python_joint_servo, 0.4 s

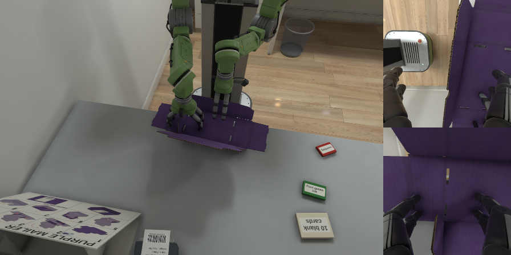R joints -13 8 37 50 141 117 64, 540 -89 817, 0 0 -100, 0 100 0, 104, tips 18 -59 147, 18 61 147, -18 61 147, -18 -62 147. L joints -24 -4 24 91 56 -143 -101, 424 44 845, 0 0 -100, 100 -1 0, 126, tips 18 90 136, 18 -90 137, -18 -90 137, -18 91 136. Torso joints 752. Base. Camera 1117 85 1643, -55 -14 -82, -20 98 -3
right.servo_j([-0.231, 0.134, 0.649, 0.874, 2.460, 2.041, 1.119])
right.gripper.move(0.104)
right.move_thumb(0.018, -0.059, 0.147)
right.move_index(0.018, 0.061, 0.147)
right.move_middle(-0.018, 0.061, 0.147)
right.move_ring(-0.018, -0.062, 0.147)
left.servo_j([-0.419, -0.076, 0.420, 1.581, 0.974, -2.487, -1.761])
left.gripper.move(0.126)
left.move_thumb(0.018, 0.090, 0.136)
left.move_index(0.018, -0.090, 0.137)
left.move_middle(-0.018, -0.090, 0.137)
left.move_ring(-0.018, 0.091, 0.136)
torso.move(0.752)
base.move(0.000, 0.000, 0.000)

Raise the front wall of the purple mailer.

right.servo_j([-0.237, 0.142, 0.626, 0.859, 2.462, 2.020, 1.132])
right.gripper.move(0.100)
right.move_index(0.018, 0.059, 0.148)
right.move_middle(-0.018, 0.057, 0.148)
right.move_ring(-0.018, -0.050, 0.149)
left.servo_j([-0.410, -0.043, 0.404, 1.554, 0.959, -2.466, -1.785])
left.move_thumb(0.018, 0.081, 0.143)
left.move_index(0.018, -0.080, 0.144)
left.move_middle(-0.018, -0.080, 0.144)
left.move_ring(-0.018, 0.079, 0.144)
